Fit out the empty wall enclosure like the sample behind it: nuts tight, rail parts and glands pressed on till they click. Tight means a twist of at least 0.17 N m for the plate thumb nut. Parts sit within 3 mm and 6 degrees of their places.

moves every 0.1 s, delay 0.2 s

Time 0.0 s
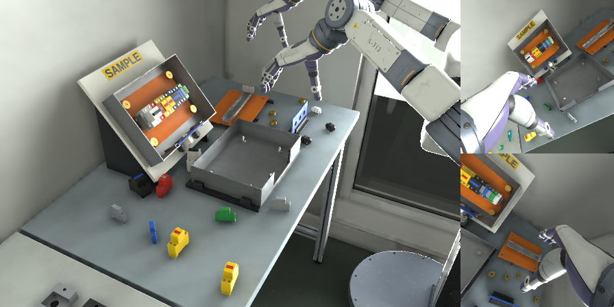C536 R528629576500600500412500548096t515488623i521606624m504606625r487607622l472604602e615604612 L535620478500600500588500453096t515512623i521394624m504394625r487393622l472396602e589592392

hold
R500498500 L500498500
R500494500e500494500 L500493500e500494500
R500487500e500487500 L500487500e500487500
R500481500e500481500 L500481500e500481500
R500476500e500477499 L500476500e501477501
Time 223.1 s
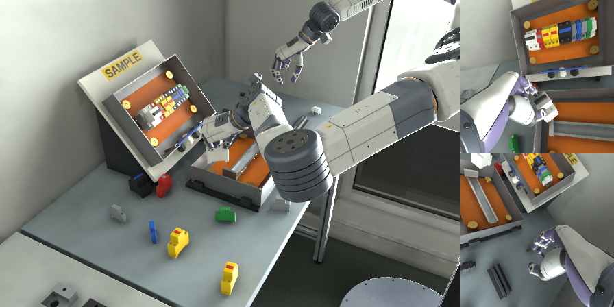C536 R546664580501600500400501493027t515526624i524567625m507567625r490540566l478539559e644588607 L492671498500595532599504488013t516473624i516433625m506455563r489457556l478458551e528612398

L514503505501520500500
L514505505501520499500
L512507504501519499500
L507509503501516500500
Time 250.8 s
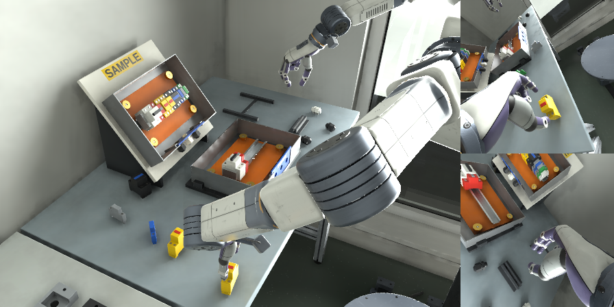C536 R553664575501600500400501506027t515526624i524567625m507567625r490540566l478539559e653588589 L499689413500600500468500405040t515491624i515415626m506456574r490460566l479460559e534585356

L500510500t500487500i500511500
L500519500
L499518500t500488500i500511500
L500511500t500491500i500513500
L500505500t500491500i500512500
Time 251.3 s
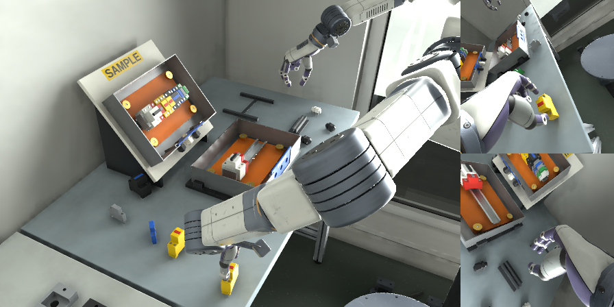C536 R553664575501600500400501506027t515526624i524567625m507567625r490540566l478539559e653588589 L499693413500600500468500405026t515481624i515424626m506456574r490460566l479460559e532586357

Lt500492500i500507500
Lt501497499i501506498
Lt501491497i502512496m500500498r500500498l500500499
Lt502484495i503519494m500500497r500500497l500500497
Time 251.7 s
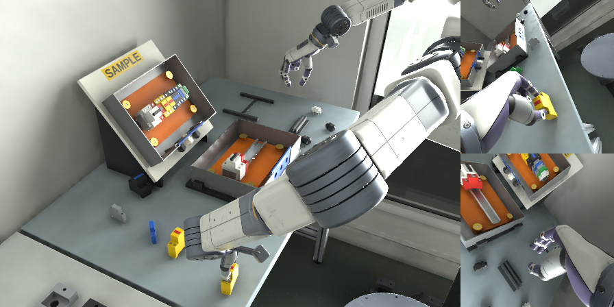C536 R553664575500600500400500506027t515526624i524567625m507567625r490540566l478539559e653588589 L499695413500600500468500405014t515474625i515433627m506456574r490460566l479460559e531588358

L501499501500499500500t502482495i503519494m500500497
L501486508500495500500t502481495i503519494m500500497r500500497l501500498
L502473518500491500500m500500497r500500497l501499498
L503469533500486500500m500500497l500500498e511492491
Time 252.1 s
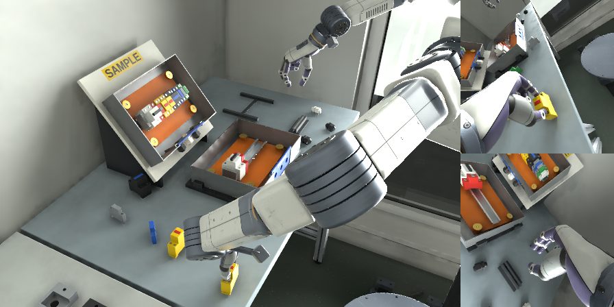C536 R553664575501600500400501506027t515526624i524567625m507567625r490540566l478539559e653588589 L499695414500600500469500405013t515474624i516435625m506456571r490460563l479460557e531588358

L504474545500483500500t502481494i502518494m500500497r500500497l500500498
L504478552500481500500
L504482551500482500500m500500497r500499497l500499498
L504484548501483500500
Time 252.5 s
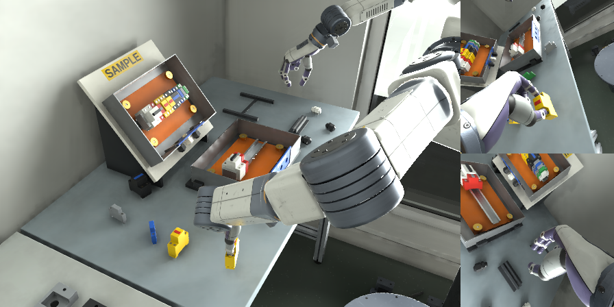C536 R553664575501600500400500506027t515526624i524567625m507567625r490540566l478539559e653588589 L501683429500600500490500400013t515473624i516435625m506456567r491460559l479460554e534584356

L504485543501484499500m500500497r499499498l500499498
L505486541501485499500
L504486542500485500500
L504485543500485500500m500499499r500498499l500499499
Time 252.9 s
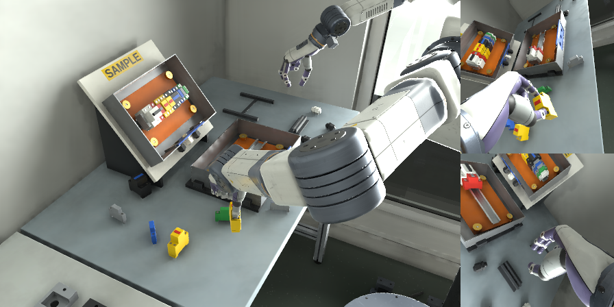C536 R553664575501600500400501506027t515526624i524567625m507567625r490540566l478539559e653588589 L503677448501600500514500401013t515473624i516435625m506456564r490459557l478459552e530587360

L503484546500483500500
L504483550500482500500
L504482553500481501500e475532536
L504482553500480501500e475535543
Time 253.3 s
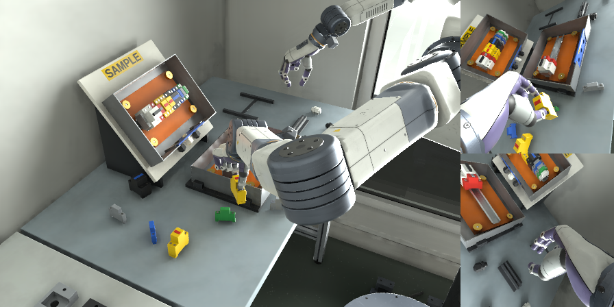C536 R553664575501600500400501506027t515526624i524567625m507567625r490540566l478539559e653588589 L505671467501600500536500407013t515473624i516435625m506455563r490457556l478458551e521596369

L504483552500480500500
L504482553501481500500
L505486553500482500500
L505491553500482500500
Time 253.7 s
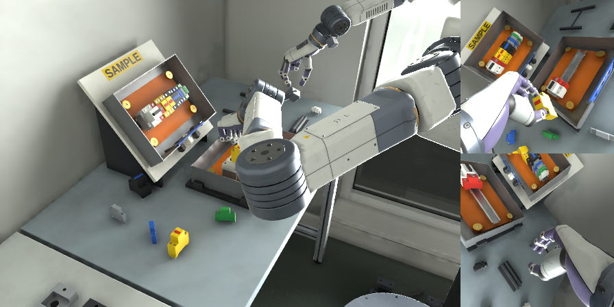C536 R553664575501600500400501506027t515526624i524567625m507567625r490540566l478539559e653588589 L506663489500600500561500420013t515473624i516435625m506455562r490457556l478458551e512610390

L504508546500482500500
L504527536499482501500
L502539520499484501500e506524533
L501540507500487500500e508519517
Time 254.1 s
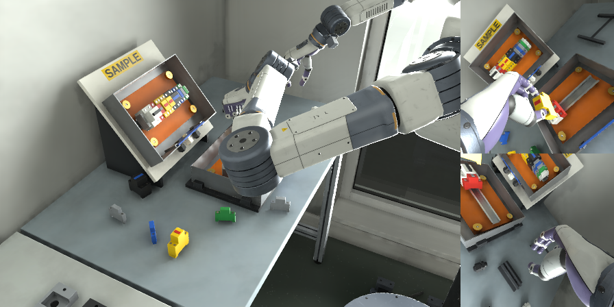C536 R553664575501600500400501506027t515526624i524567625m507567625r490540566l478539559e653588589 L508663510501600501580500439013t515473624i516435625m506455562r490457556l478458551e509622416

L500527499500492500500
hold
L500501499
hold
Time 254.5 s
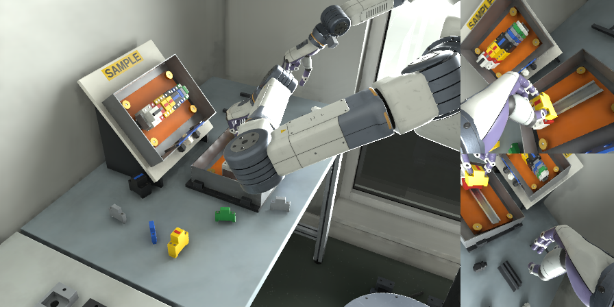C536 R552664575501600500400501506027t515526624i524567625m507567625r490540566l478539559e653587589 L509676514500600500588500453013t515473624i516435625m506455562r490457556l478458551e511627420

L500501500
L499509498500499501500
L498518496500498502500
L498521496
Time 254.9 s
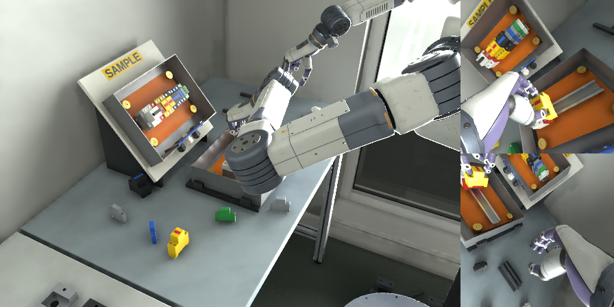C536 R553664575501600500400501506027t515526624i524567625m507567625r490540566l478539559e653588589 L509676514500600500588500453013t515473624i516435625m506455562r490457556l478458551e511627420

L498518497
L499513498
L499510499
L500511500
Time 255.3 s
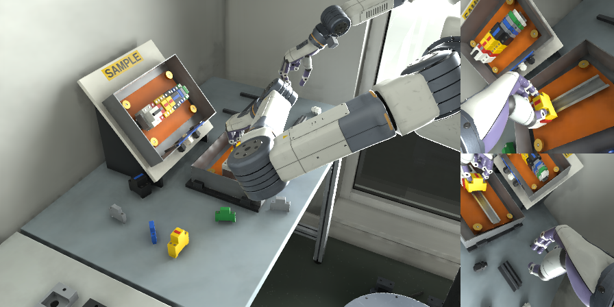C536 R552664575501600500400501506027t515526624i524567625m507567625r490540566l478539559e653588589 L508685512498600500589501454013t515473624i516435625m506455562r490457556l478458551e513631419

L500514499
L499513499
L499510499t503482495
Lt502482495i503519494
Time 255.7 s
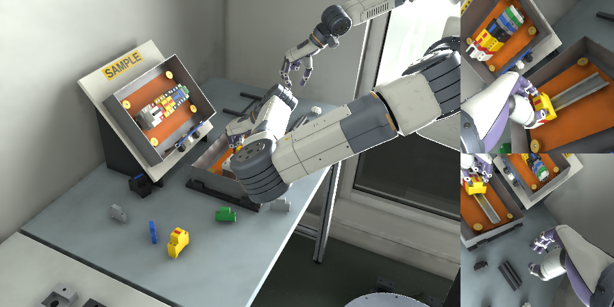C536 R553664575500600500400500506027t515526624i524567625m507567625r490540566l478539559e653587589 L508687512498600501589502454013t515474624i516435625m506455562r490457556l478458551e514632419

hold
L500510499t501485496i502515495
L500506499t500494499i500506499
L500500499499501500500t500501500i500499500
L496489493499506500500t500503500i500497500e493487489
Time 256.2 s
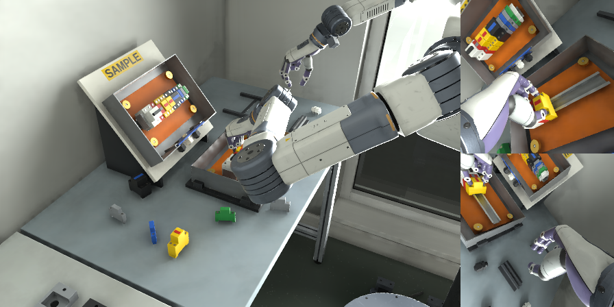C536 R553664575500600500400500506027t515526624i524567625m507567625r490540566l478539559e653588589 L508687512498600501589502454014t515474624i516435625m506455562r490457556l478458551e514632419

L492479484500512500500t500505500i500495500
L487480474500517500500t500515500i500484500m500501505r500502503l500501501
L484490468500520500500t500515500i500484500m500501506r500502506l501502505
L481499466500520499500t500510500i500489499m500500506r500501505l500502504
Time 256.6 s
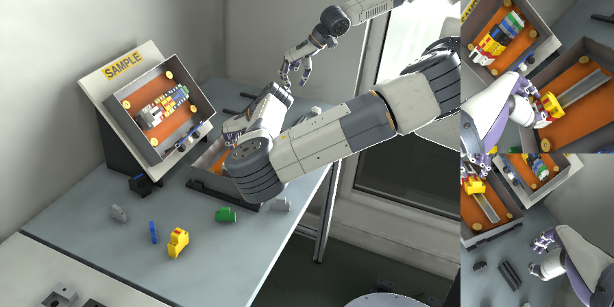C536 R553664575501600500400501506027t515526624i524567625m507567625r490540566l478539559e653588589 L504681506498600500581501441025t515481624i516427626m506455564r490458556l478458551e511625409

L480503466500520499500t500503500i499496500m500500506r500500503l501502506
L481504466500520499500m500500505r500500502
L482504466500520500500m500501504r500500502l501500504
L482504466500520500500r500500502l500500502
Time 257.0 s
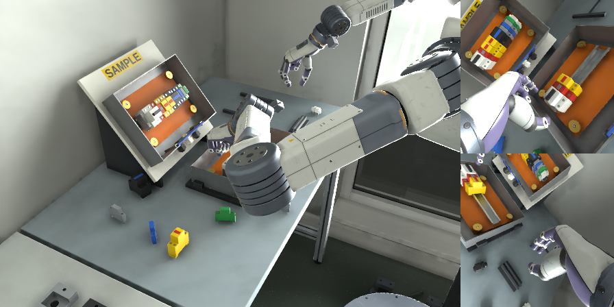C536 R552664575501600500400501506027t515526624i524567625m507567625r490540566l478539559e653588589 L497681494499600500563501422040t515491624i515416625m506456571r490459562l479461557e512617395

L481504466500520499500m500500501r500500502
L481504467501520499500r500500502
L481504467500520500500
L482504468500519500500r500501501
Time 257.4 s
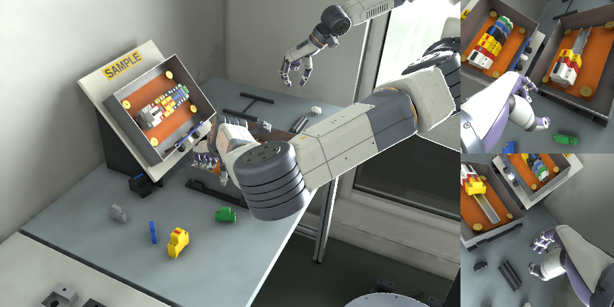C536 R553664575500600500400500506027t515526624i524567625m507567625r490540566l478539559e653588589 L490683479500600500538500407040t515491624i515416626m506457574r490459564l479461560e515607382

L483504468500519500500
L483504467500520500500
L482504466500520500500
L482505467500520500500
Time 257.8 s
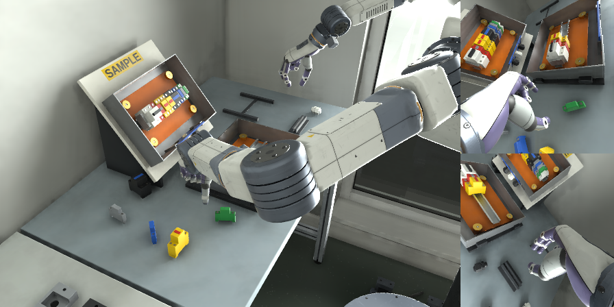C536 R553664575501600500400501506027t515526624i524567625m507567625r490540566l478539559e653588589 L481685464500600500507500400040t515491624i515416626m506456574r490460566l479461560e517603376

L482505467500521500500
L482504468500521500500
L482504468499521500500e495505510
L484504470499520500500e492505513
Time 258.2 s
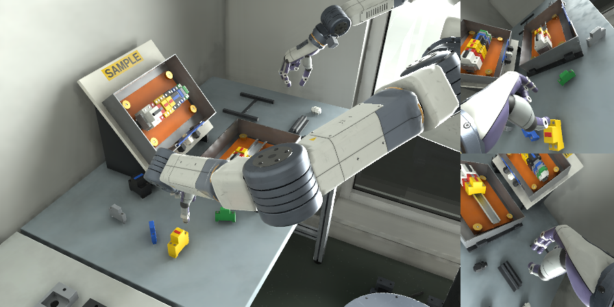C536 R553664575501600500400501506027t515526624i524567625m507567625r490540566l478539559e653588589 L473687450500600501478501403040t515491624i515416626m506456574r490460566l479461560e518604376

L487503476500520500500
L491502484500515500500
hold
hold
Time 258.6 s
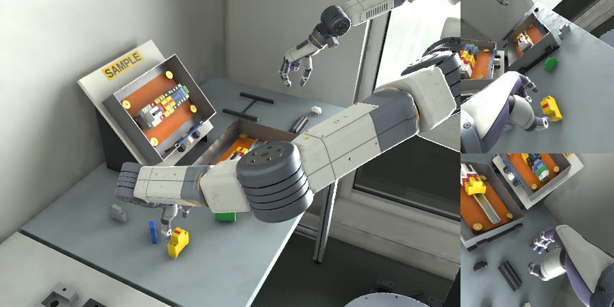C536 R553664575501600500400501506027t515526624i524567625m507567625r490540566l478539559e653588589 L468688440500600501454501411040t515491624i515416626m506456574r490460566l479461560e516606380

L501500500499500500500
hold
hold
L501502501
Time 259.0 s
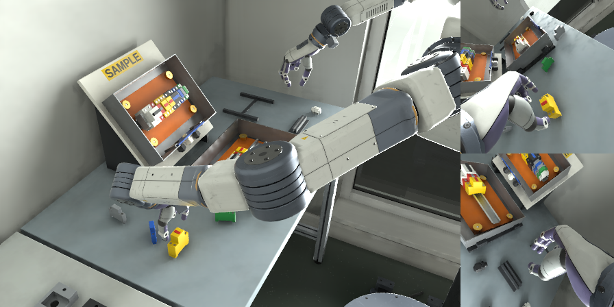C536 R553664575501600500400501506027t515526624i524567625m507567625r490540566l478539559e653588589 L467688439500600500451500413040t515491624i515416626m506456574r490460566l479461560e515607381

L503503502
L504503502500499500500
hold
hold
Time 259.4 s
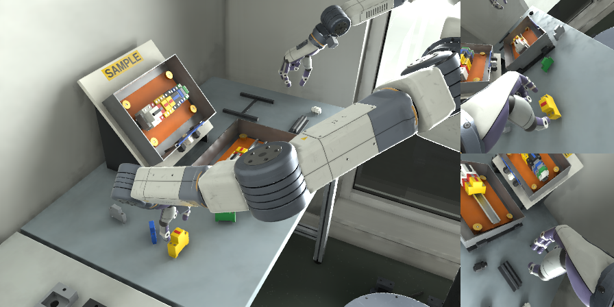C536 R553664575501600500400501506027t515526624i524567625m507567625r490540566l478539559e653588589 L468689440500600500452500413040t515491624i515416626m506456574r490460566l479461560e515607381

hold
L500510500t500491500i500507499
L500519500t500488500i500511499
L500519500t500489500i500512500
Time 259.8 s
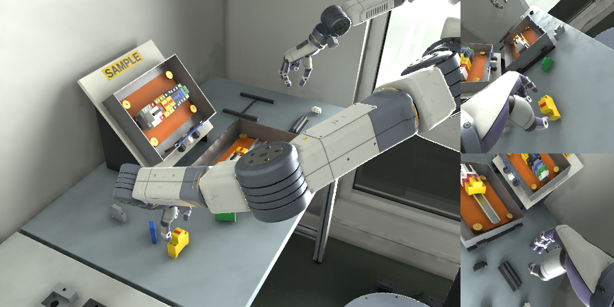C536 R553664575501600500400501506027t515526624i524567625m507567625r490540566l478539559e653588589 L468689440500600500452500412039t515491624i515416626m506456574r490460566l479461560e515607381

L499511500t500491500i500511500
L500505500t499491500i500511500
Lt500491500i500505500
Lt500491500i500505500
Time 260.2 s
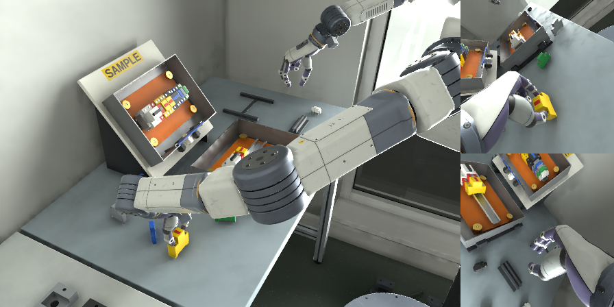C536 R553664575501600500400501506027t515526624i524567625m507567625r490540566l478539559e653588589 L468695440500600500452500412017t515477625i515432625m506456574r490460566l479461560e515610384

L500502500t501496498i501506498m500500499
Lt501491497i502514496m500500497r500500498l501500498
L500499500t501484495i503519494m500500497r500500497
L500484499499495500500t501483495m500500497r500500497l501500497
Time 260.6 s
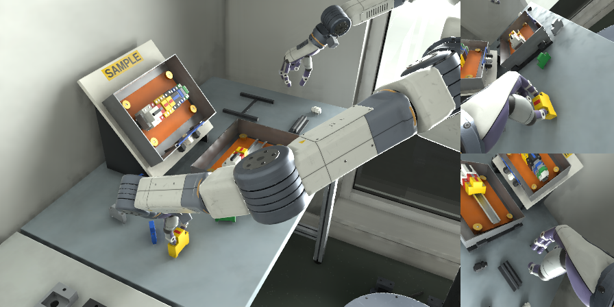C536 R553664575501600500400501506027t515526624i524567625m507567625r490540566l478539559e653588589 L468695440500600500452500412014t515474624i515434625m506456574r490460566l479461559e515610384

L501467501500490500500t502481495i503518495m500500497r500500497
L504456506500485500500m500500497r500500497l501500497
L508454513500482500500i503518494m500500497r500500497
L512459523501481500500
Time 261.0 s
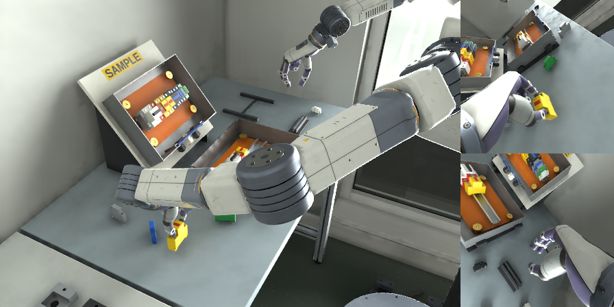C536 R552664575501600500400501506027t515526624i524567625m507567625r490540566l478539559e653588589 L469687440500600500461500408013t515474624i516436625m507456569r490460562l479461556e516607379

L517468532501481500500m500500497r500499497l500500498
L520478539500481499500
L522484542500481499500m500500497l500499498
L523488544501481500500
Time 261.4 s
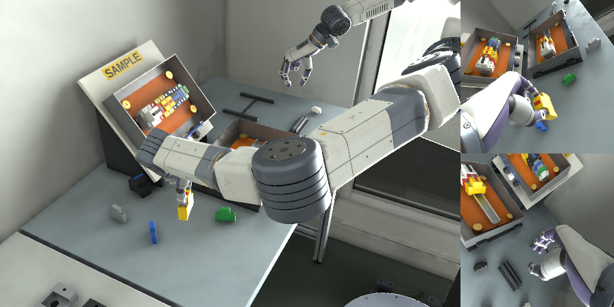C536 R553664575501600500400501506027t515526624i524567625m507567625r490540566l478539559e653588589 L476670453500600499491499400013t515474624i516436625m507456566r491460558l479461553e520597371

L524489543501481500500m500499498r499499499l500499499
L525489544501481500500e491503513
L524489543500481500500e489506517
L523489544500481499500r500499499l500499499e486509523
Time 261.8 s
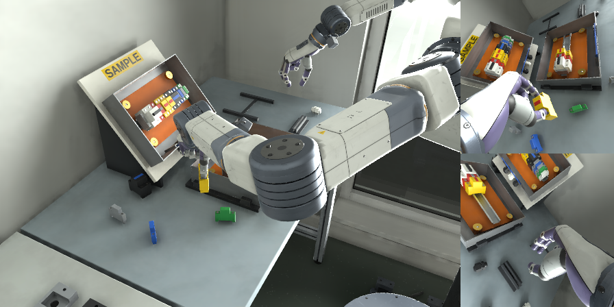C536 R553664575501600500400501506027t515526624i524567625m507567625r490540566l478539559e653588589 L484666469500600500515500401013t515474624i516436625m507455563r490459557l479460552e519598372

L523490544500480499500
L522489543501480500500
L523489543501480501500
L523489543500480500500
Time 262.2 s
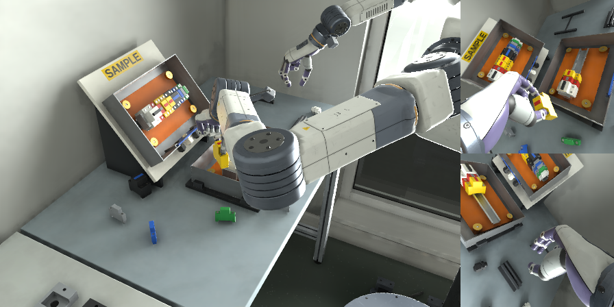C536 R553664575501600500400501506027t515526624i524567625m507567625r490540566l478539559e653588589 L496661489501600500545500411014t515474624i516436625m507455563r490458556l478459551e512603385

L523490544500481500500
L523496543500481500500
L523504542500481500500e494517560
L518519533500481500500e500519552
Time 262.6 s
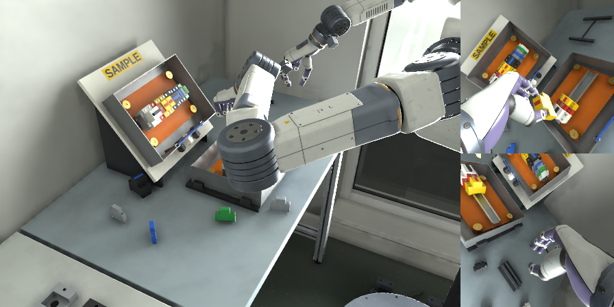C536 R553664575501600500400501506027t515526624i524567625m507567625r490540566l478539559e653588589 L504658506500600501565500424014t515474624i516436625m507455563r490458556l478459551e507609401

L513533524500481500500e505523542
L507540512499484500500
L502536504500487500500
L500522499
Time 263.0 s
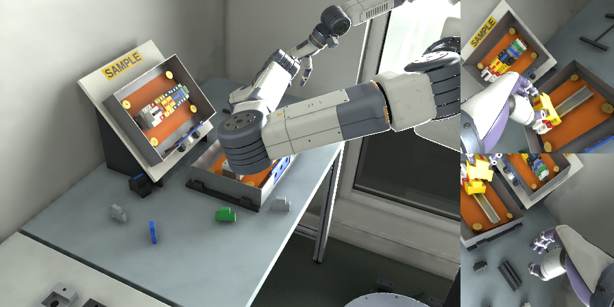C536 R553664575501600500400501506027t515526624i524567625m507567625r490540566l478539559e653588589 L511667518500600500584500445014t515474624i516436625m507455563r490458556l478459551e507618422

L500507499500498501500
hold
L500499500500500500500
L500501500
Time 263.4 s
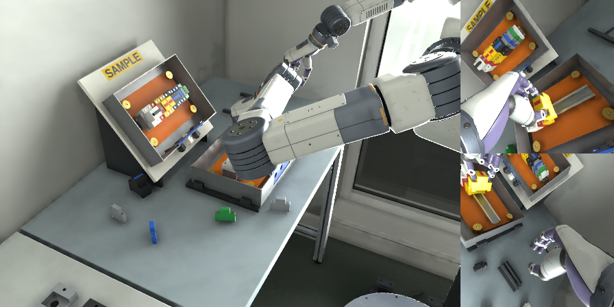C536 R552664575501600500400501506027t515526624i524567625m507567625r490540566l478539559e653588589 L512675518500600500588500453014t515474624i516436625m507455563r490458556l478459551e510624426

L498511499499498501500
L497521498499496501500
L498522497499497501500
L498519497
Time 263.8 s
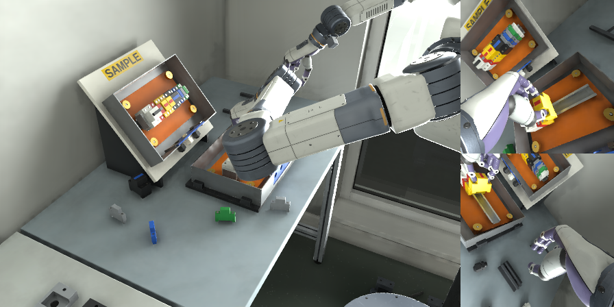C536 R553664575501600500400501506027t515526624i524567625m507567625r490540566l478539559e653588589 L511678518499600499589501455014t515474624i516436625m507455563r490458556l478459551e510624426

L499514498t503481495i502517494r500499500
L500511499
L500511500e501501500
L500514499
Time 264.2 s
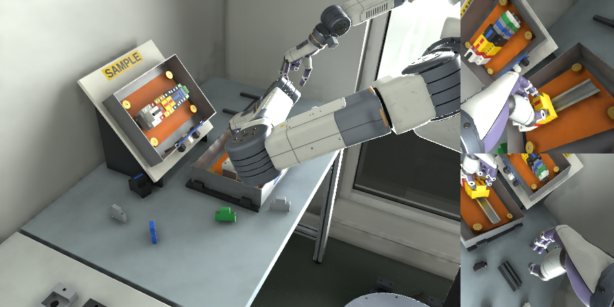C536 R553664575501600500400501506027t515526624i524567625m507567625r490540566l478539559e653588589 L510686517498600499590501456014t515474624i515436625m507455563r490458556l478459551e512628426

hold
L499510499t501482495
hold
hold
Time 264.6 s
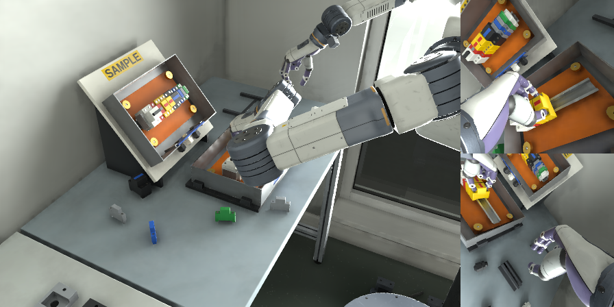C536 R553664575500600500400500506027t515526624i524567625m507567625r490540566l478539559e653588589 L511687518498600500590501456014t515474624i515436625m507455563r490457556l478459551e512628427

L499505499t501486497i502513496
L499496499t501495499i501505499
L498476498501501499500t500501500i500499500
L495454496503502499500t500503500i500497500
L485445489503503499500t500504500i500495500e488472481
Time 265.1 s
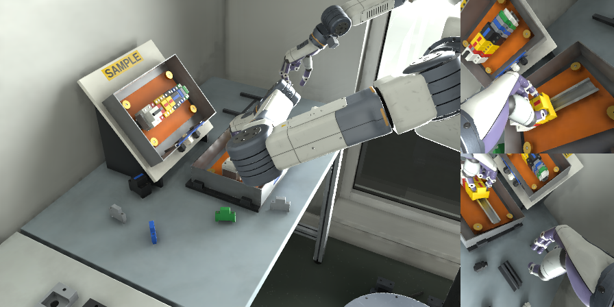C536 R552664575501600500400501506027t515526624i524567625m507567625r490540566l478539559e653588589 L510686517499600499590500456015t516475624i515435625m507455563r490457556l478459551e511627426

L476453482502504499500t500515500i500483500m500501505r500500503l500500503e489470471
L465463476503504498500i500484500m500501506r500501504l500501503e493472462
L458474472503504498500i500488500m500500506r500502507l501502506e498478458
L454481470503504498500m500500506l500501503e501480459
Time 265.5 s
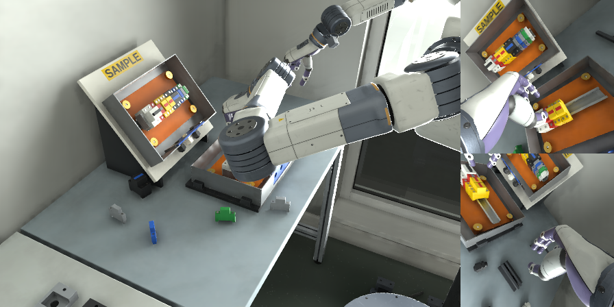C536 R553664575500600500400500506027t515526624i524567625m507567625r490540566l478539559e653587589 L503665512500600503588501452030t515485625i515423625m507456566r490458558l478459553e507615414

L452484471503504498500m500500505r499499503l500500503e503481464
L450486473503503498500r500500502l500500502e504484471
L448490477503503498500r500500502e504488478
L446495481503504498500l500500501e502492488
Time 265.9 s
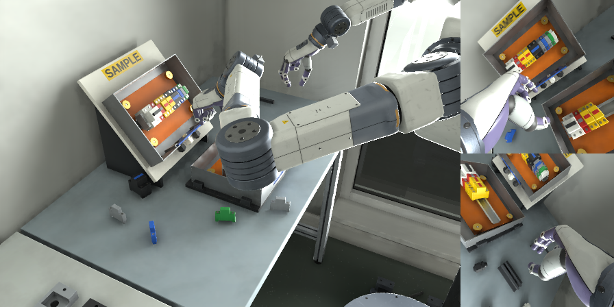C536 R553664575501600500400501506027t515526624i524567625m507567625r490540566l478539559e653588589 L483657500504600507585500447040t515491624i515416625m507456573r490459564l478460557e508608399

L444497485503504499500r500501501l500500501e500495497
L443498487503503499500
L443500487503503499500
L444505487502504498500
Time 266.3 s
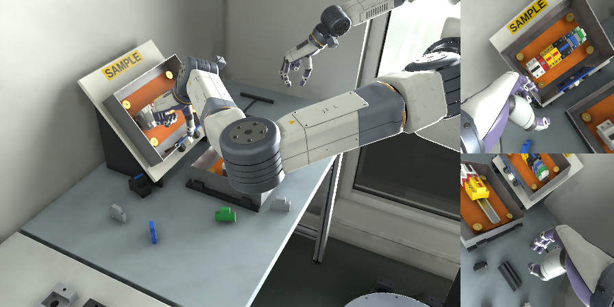C536 R553664575501600500400501506027t515526624i524567625m507567625r490540566l478539559e653588589 L463655494507599510582500443040t516491624i515416625m507456574r490459566l478460559e508605396

L445511489502504498500
L454526491503503499500
L465540493503503499500
L480551495502504499500
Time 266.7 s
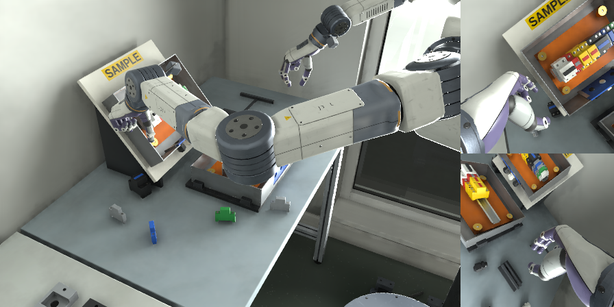C536 R553664575501600500400501506027t515526624i524567625m507567625r490540566l478539559e653588589 L437658488512598514578500438040t515491624i515416625m507456574r490460566l478460559e506608407

L492556498502504499500
L498554499501503499500
L500544500501502499500
L500526500
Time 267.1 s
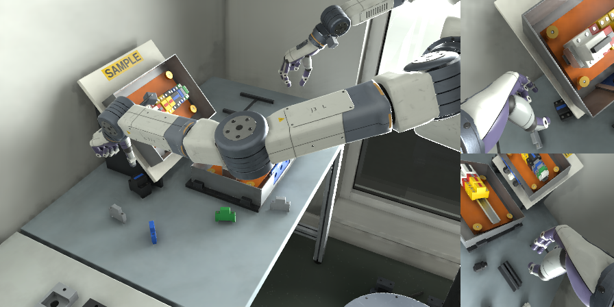C536 R553664575501600500400501506027t515526624i524567625m507567625r490540566l478539559e653588589 L430679487515597518575500434040t515491624i515416625m507456574r490460566l478460559e508618420

L500509500
L500500500
hold
hold
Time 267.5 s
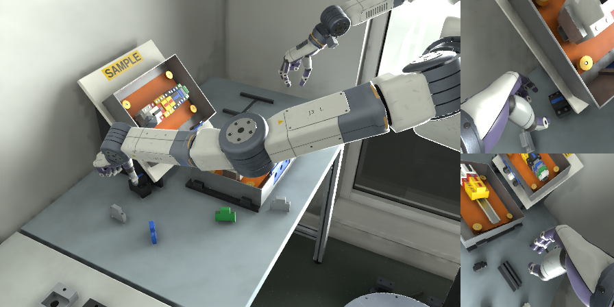C536 R552664575501600500400501506027t515526624i524567625m507567625r490540566l478539559e653588589 L429688487516597518574500433040t515491624i515416625m507456574r490460566l478460559e509621425

L502501501500501500500
L504501502
L503500502
hold
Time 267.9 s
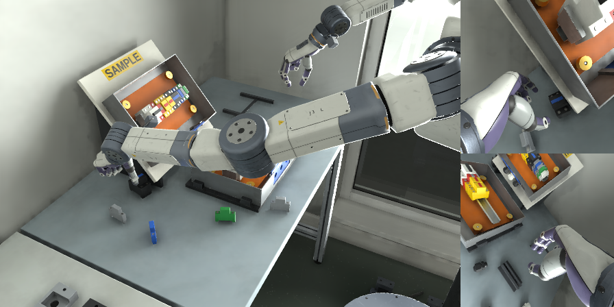C536 R553664575501600500400501506027t515526624i524567625m507567625r490540566l478539559e653588589 L430688487516597518574500433040t515491624i515416625m507456574r490460566l478460559e509621424

hold
hold
L508513510t500488500i500512500
L516523518
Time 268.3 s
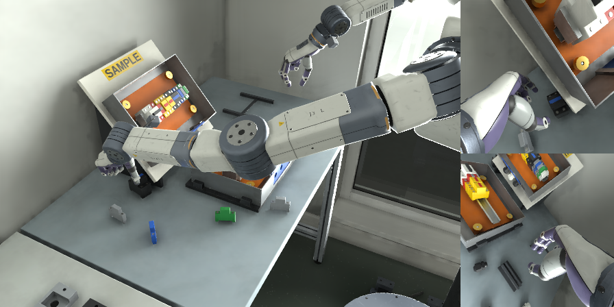C536 R553664575501600500400501506027t515526624i524567625m507567625r490540566l478539559e653588589 L431688487516597518574500432040t515491624i515416625m507456574r490460566l478460559e509621424

L516522516t500489500i500512500
L509513510t499491500i500512500
L504507504t499491500i500511500
L501502501t500491500i500506500
